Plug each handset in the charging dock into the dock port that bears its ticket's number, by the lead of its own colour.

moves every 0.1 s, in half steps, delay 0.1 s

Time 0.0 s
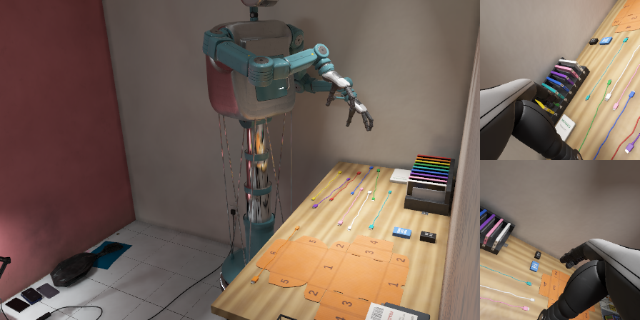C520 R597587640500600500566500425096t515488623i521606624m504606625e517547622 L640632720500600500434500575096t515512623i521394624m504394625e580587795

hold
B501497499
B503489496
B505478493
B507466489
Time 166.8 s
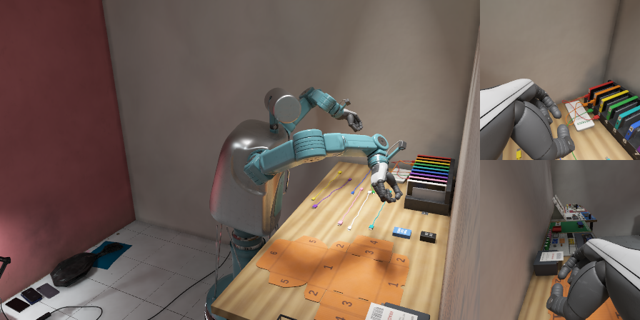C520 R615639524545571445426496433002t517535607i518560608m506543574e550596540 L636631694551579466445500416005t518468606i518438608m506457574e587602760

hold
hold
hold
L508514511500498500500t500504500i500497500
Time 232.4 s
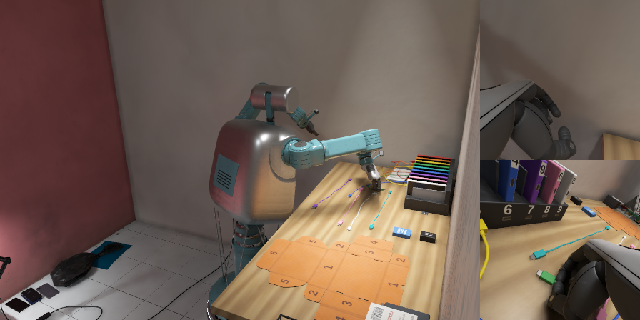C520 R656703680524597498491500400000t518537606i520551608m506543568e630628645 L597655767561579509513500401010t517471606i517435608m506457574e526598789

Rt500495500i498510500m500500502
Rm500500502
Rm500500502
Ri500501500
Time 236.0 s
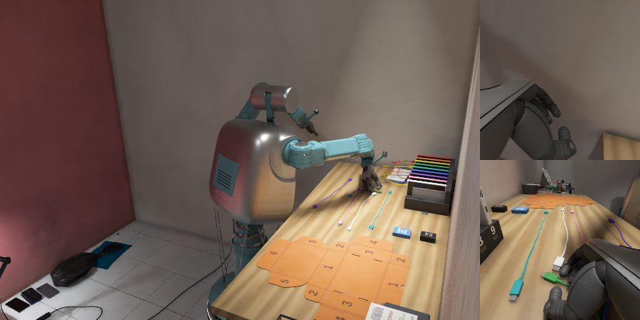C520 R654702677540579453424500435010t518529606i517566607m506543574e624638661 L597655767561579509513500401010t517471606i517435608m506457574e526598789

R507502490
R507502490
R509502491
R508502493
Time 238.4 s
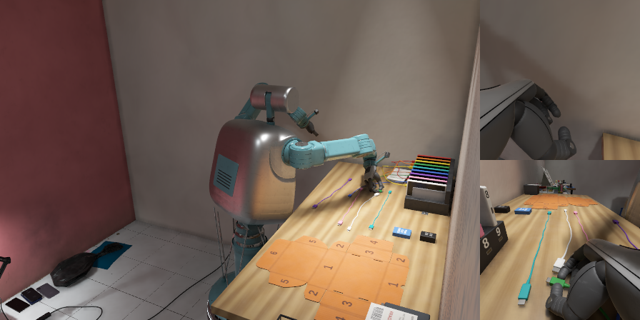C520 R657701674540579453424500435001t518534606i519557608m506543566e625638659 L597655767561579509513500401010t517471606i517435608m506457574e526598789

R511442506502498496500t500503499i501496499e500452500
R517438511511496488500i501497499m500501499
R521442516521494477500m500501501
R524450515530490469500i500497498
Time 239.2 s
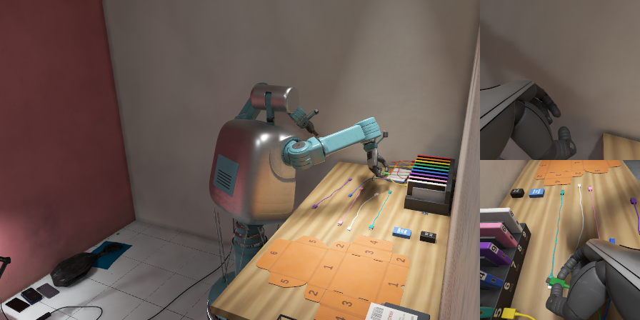C520 R666681681570570485439546436002t518534606i518557608m506544565e628616646 L597655767561579508513500401010t517471606i517435608m506457574e526598789

R526492516547486459500t500502499i501497498
R526496516548486460500t500503499i500496498
R527500517550486461500t500502499i500497498
R527502517552486462500t500503499e502510436
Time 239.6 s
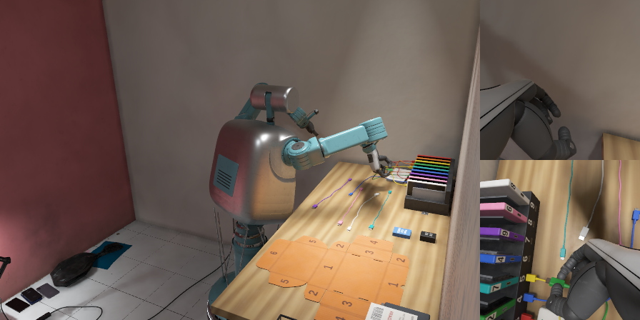C520 R673679686589542517468585457002t518534606i518557608m506544565e629613628 L597655767561579508513500401010t517471606i517435608m506457574e526598789

R527502517551486464500i501496498
R528502519551486468500t500504498i501495497m500500499
R533504520547486471500t500505498m500500498
R543508516535490478500i501494497
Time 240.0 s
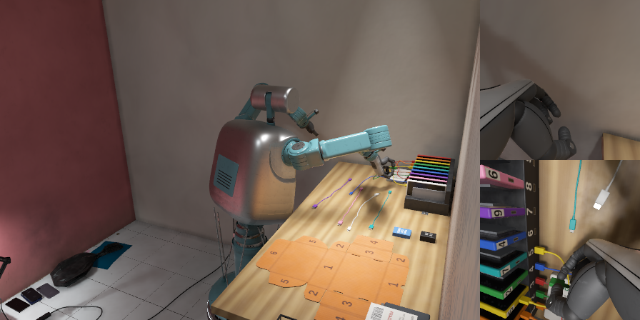C520 R679678691593514534490599486002t518534606i518557608m506544565e630617619 L597655767561579508513500401010t517471606i517435608m506457574e526598789

R553512510521494486500t501506497i501493496e503532486
R555514500511496492500e502518496
R549512492
R537510490t500505498i501494497m500501499
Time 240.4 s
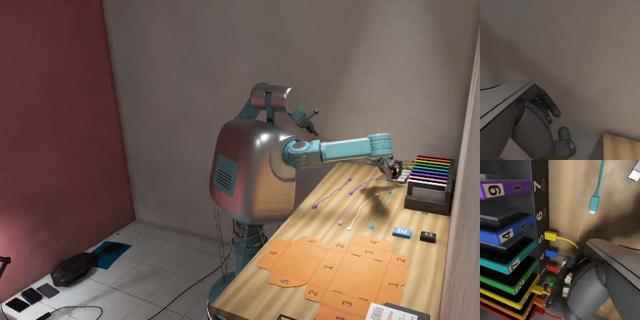C520 R690680692592500539500600500002t518534606i518557608m506544563e631624615 L597655767561579509513500401010t517471606i517435608m506457574e526598789

R524508493t500503499i501496498
Rt500502499i501497498m500500501
R503500499m500499502
Rm500499503
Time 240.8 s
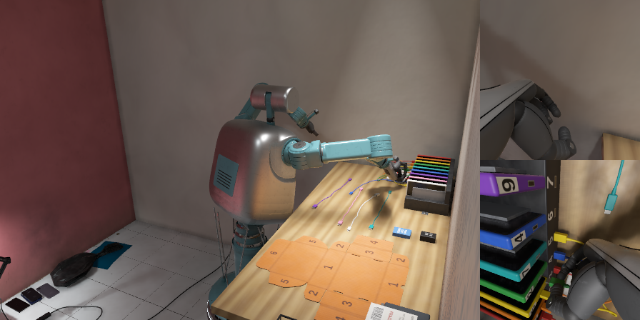C520 R693681691592500539500600500002t518534606i519557608m506545563e631625614 L597655767561579509513500401010t517471606i517435608m506457574e526598789

hold
R503500499
R508502498501502507500
R515502497502502513500
R513498498503500511500e499504493
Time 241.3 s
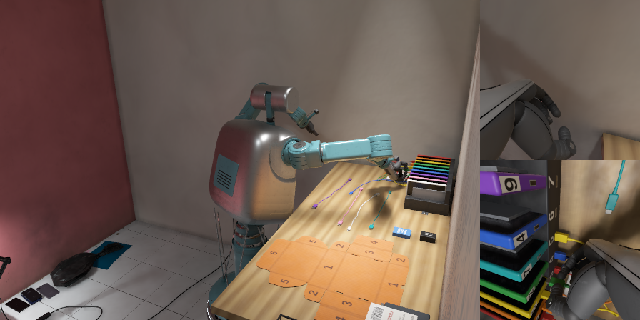C520 R694681691592502538498600500002t518534606i519557608m506544566e631625615 L597655767561579509513500401010t517471606i517435608m506457574e526598789

R509500496e499514488
R505502496
R504500497
R505500498
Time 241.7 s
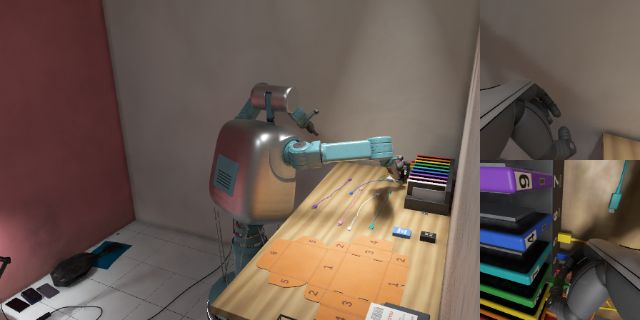C520 R696681690592506538493600502002t518534606i519558608m506544566e631626613 L597655767561579509513500401010t517471606i517435608m506457574e526598789

R506500497
hold
R504500497t501503499i500496498
Ri500495498m500500499
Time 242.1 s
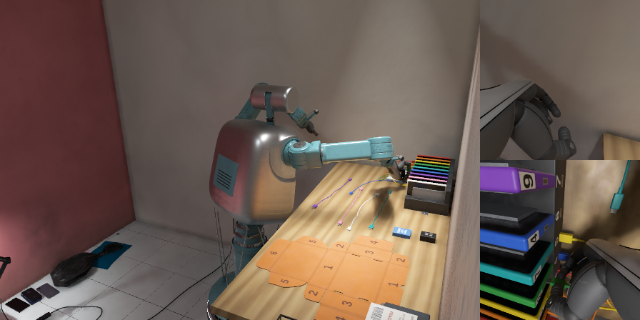C520 R697681690592505539493600502002t518534606i519558608m506544566e631626613 L597655767561579509513500401010t517471606i517435608m506457574e526598789

Rt501504499m500500498
Rt501507498i501492496m500500499
Rt502515493i503485491
Rt503524485i505478483m500500501
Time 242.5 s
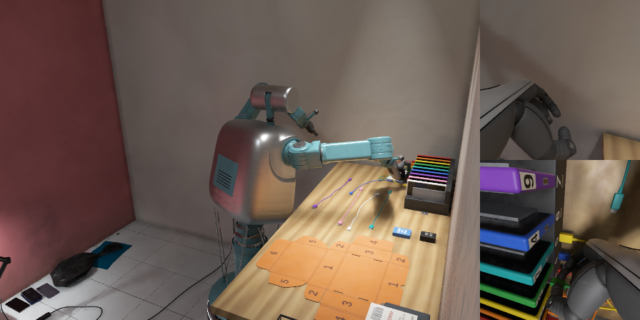C520 R697681690592505539493600502002t518534606i518557608m506544564e631626613 L597655767561579509513500401010t517471606i517435608m506457574e526598789

Rt504526483i506476481m500501500
R504500497501500503500t504526482m500501499
R505500496504500509500i506475480
R506500494506500510500
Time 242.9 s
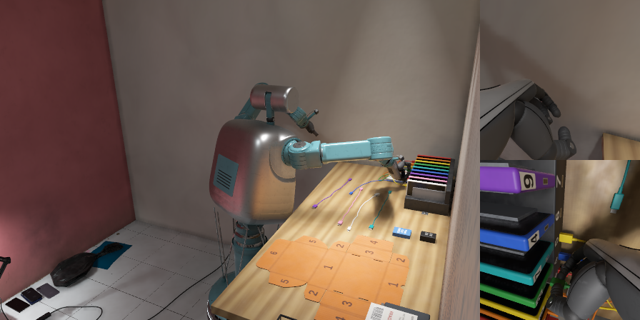C520 R697681690592506539493600502002t518534606i519557608m506545564e631626613 L597655767561579509513500401010t517471606i517435608m506457574e526598789

R506502492502500501500m500500499
R508506493496502491500
R507506495493502492500
R507504495498502499500
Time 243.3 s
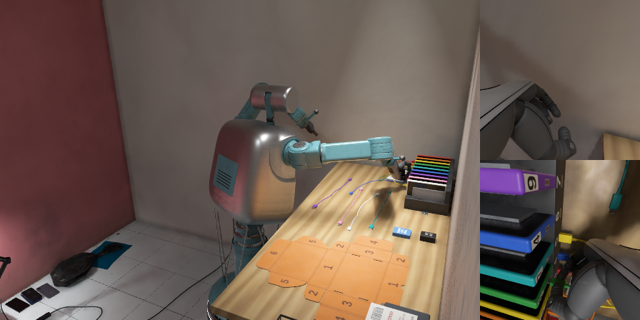C520 R697681690592506539492600503002t518534607i518557608m506545563e630626612 L597655768561579509513500401010t517471606i517435608m506457574e526598789

R506500492508500515500
R506498492515500526500
R507498495512502520500
R509502496503502506500
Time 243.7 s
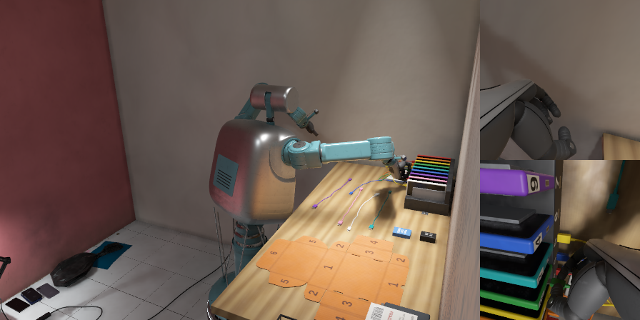C520 R697681689591512540484598507002t517535607i518557608m506545563e630625611 L597655767561579508513500401010t517471606i517435608m506457574e526598789

R510506494492500489500e501496507
R508506493488500480500
R508504493493502487500
R508502493501502503500
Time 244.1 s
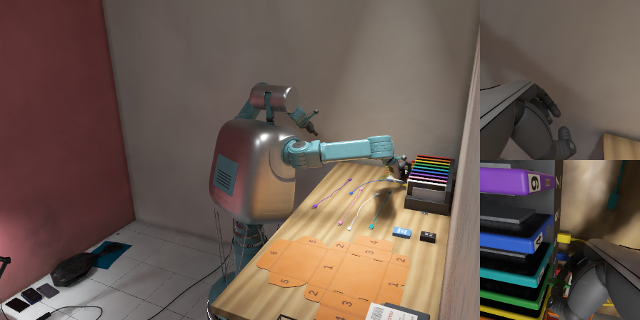C520 R697681690591509539488599505002t517535607i518558608m506545563e630625612 L597655768561579509513500401010t517471606i517435608m506457574e526598789

hold
hold
hold
R506502497497502494500
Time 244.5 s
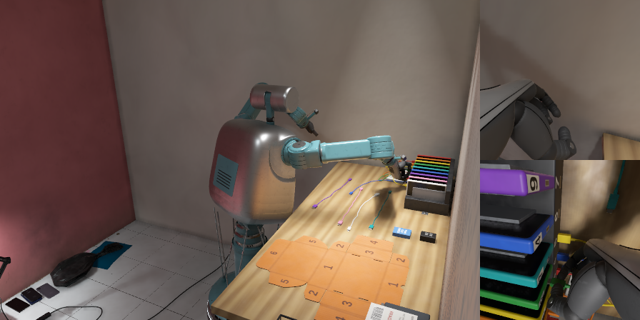C520 R697681689591510539487599505002t517535607i518557608m506545563e630625612 L597655768561579508513500401010t517471606i517435608m506457574e526598789

R503500499494502490500
R503500499496500491500
R504500497499500497500
R505502496502500505500
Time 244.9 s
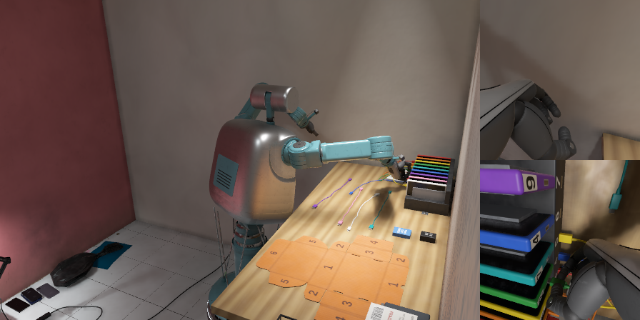C520 R697681690592506539492600502002t518534607i518557608m506545563e630625613 L597655767561579508513500401010t517471606i517435608m506457574e526598789

R508502493504500509500
R508502493500500500500
R508504493496502491500
R508504493496502491500
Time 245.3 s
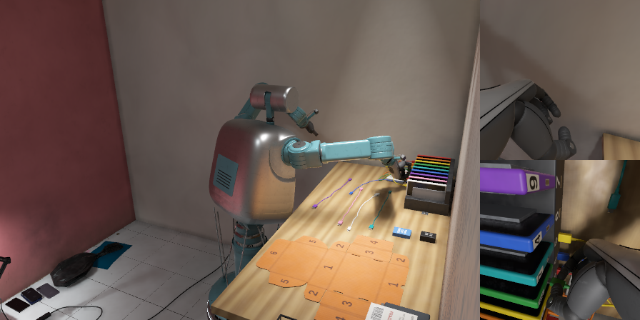C520 R697681690592508539489599504002t518534607i518557608m506545563e630625612 L597655767561579509513500401010t517471606i517435608m506457574e526598789

R508504493499500497500
R508500493506500514500
R508498493513502527500
R510498494512502520500
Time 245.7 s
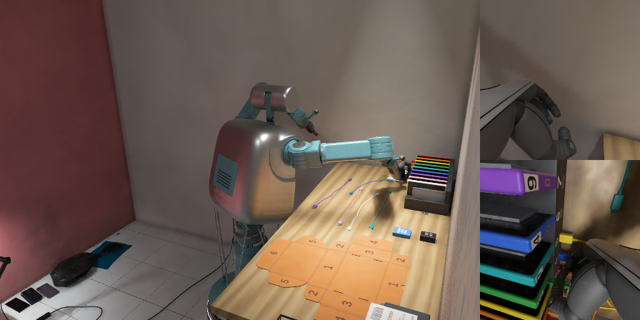C520 R697681690592509539489599503002t518534607i518557608m506545563e630625612 L597655767561579509513500401010t517471606i517435608m506457574e526598789

hold
R509506491494502490500
R509508491488502480500e502504508
Re502502505
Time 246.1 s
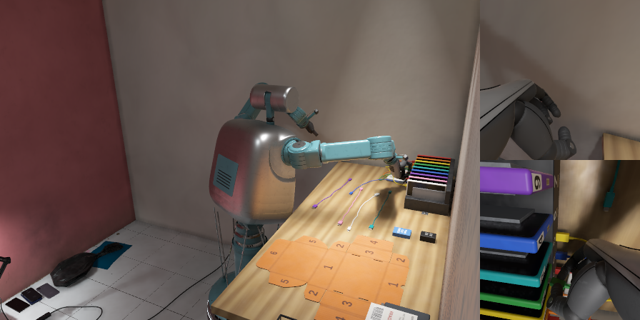C520 R697681690591512539483598507002t518534607i518557608m506545563e630625611 L597655768561579509513500401010t517471606i517435608m506457574e526598789

R511502492500500500500
R509502491503500506500
hold
hold
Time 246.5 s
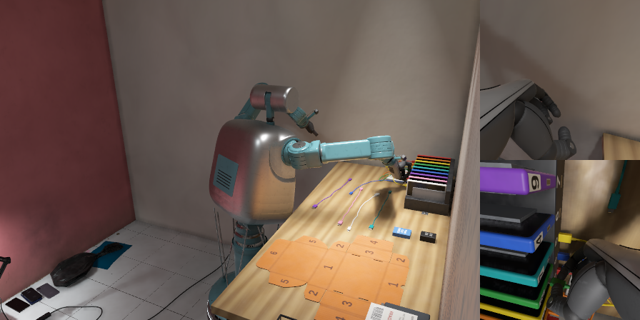C520 R697681690591510540487599505002t518534607i518557608m506545563e630625612 L597655767561579509513500401010t517471606i517435608m506457574e526598789

R509502491501502503500
hold
R509504491497502496500
R511506492494502490500
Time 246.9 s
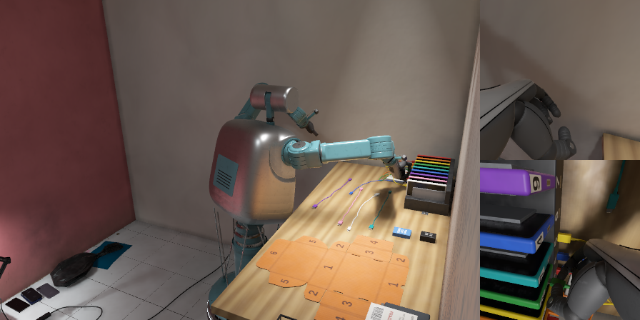C520 R697681689591511540486599506002t518535607i518557608m506545563e630625612 L597655768561579509513500401010t517471606i517435608m506457574e526598789

R511506492494502490500
R510504490498502499500
R510500490508502515500
R512498490515502526500
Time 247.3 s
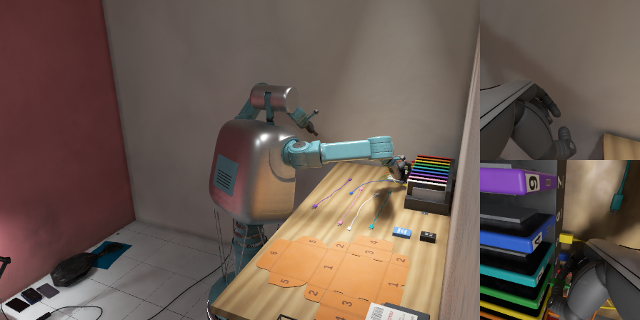C520 R697681689592508539490599503002t517535607i518557608m506545563e630625612 L597655768561579508513500401010t517471606i517435608m506457574e526598789

R511498492512502520500
R511502492503502506500e498492499
R512506490492500489500e500494504
R512508490486500479500t506526483
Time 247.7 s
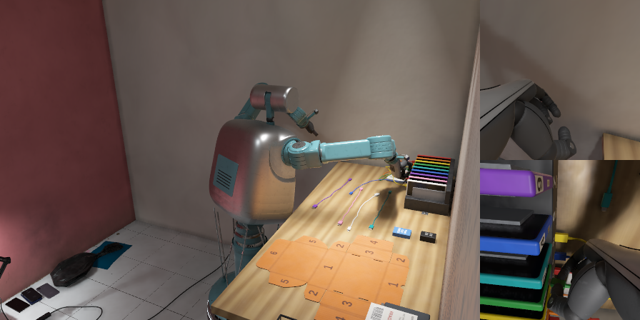C520 R697681689590516540478597510001t517535607i518558608m506545563e630624611 L597655768561579509513500401010t517471606i517435608m506457574e526598789

R512506490493502487500
R512502490501502503500
hold
R512502490501502503500
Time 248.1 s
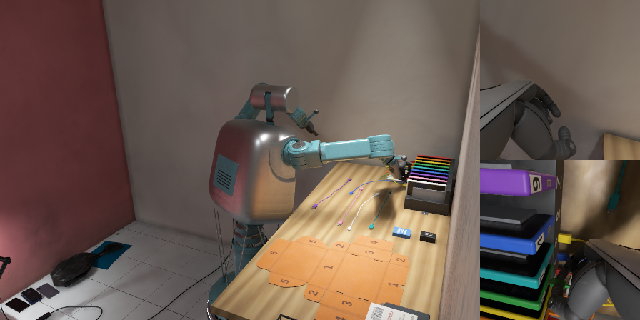C520 R697681689591512540484599506001t517535607i518558608m506545563e630624612 L597655768561579508513500401010t517471606i517435608m506457574e526598789

hold
hold
R506504497494502490500
R502502501490502481500t505521488i505480485
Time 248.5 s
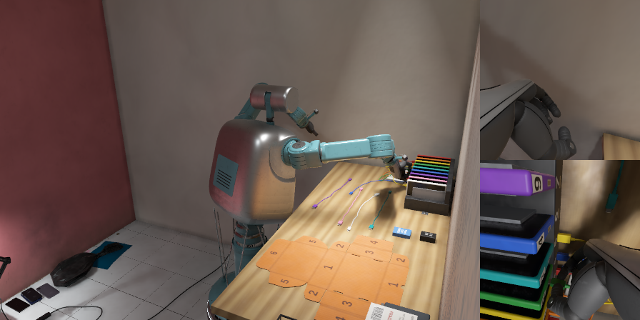C520 R697681689591512539485599506001t517535607i518557608m506545563e630624612 L597655768561579508513500401010t517471606i517435608m506457574e526598789

R499502502492500485500t501508497i501492496
R500502500497500494500t499500500i500501500
Rt499499499i500502500
Rt499498500i500503500
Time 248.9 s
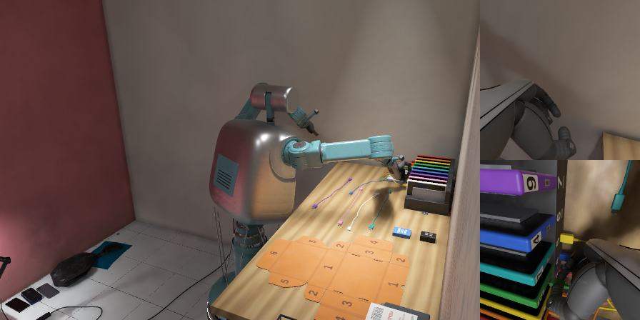C520 R697681689592506538493600502002t518534607i518558609m506545563e631625613 L597655767561579509513500401010t517471606i517435608m506457574e526598789

Rt500497500i500502500
Rt500496501i500503500
Rt500497500m500500501
R499500502499500497500t500500499m500499505
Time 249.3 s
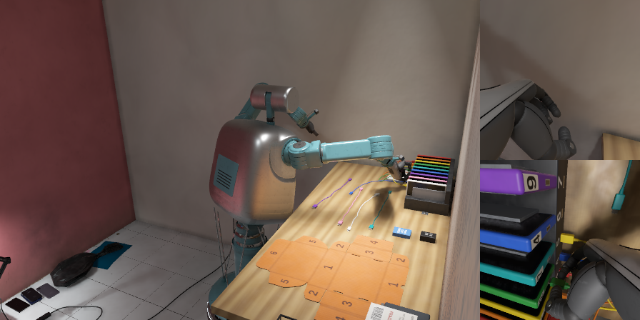C520 R697681689592506538493600502007t517530607i518561609m506545563e631625613 L597655767561579509513500401010t517471606i517435608m506457574e526598789

R494500506498500492500t500502499m500498507
R488500510498498487500m500498508
R484500512i499500499m500500506
R484500509m500500504
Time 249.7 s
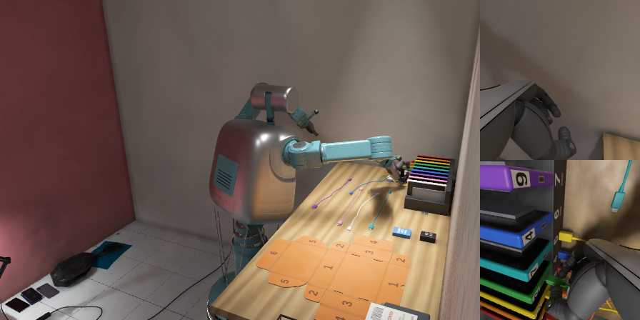C520 R696681691592501539499600500006t517531606i518562609m506543570e631626614 L597655767561579509513500401010t517471606i517435608m506457574e526598789

R490500506i500500499m500501503
Rm500500502
hold
Rt500502500i500497500
Rt500504500i500495500
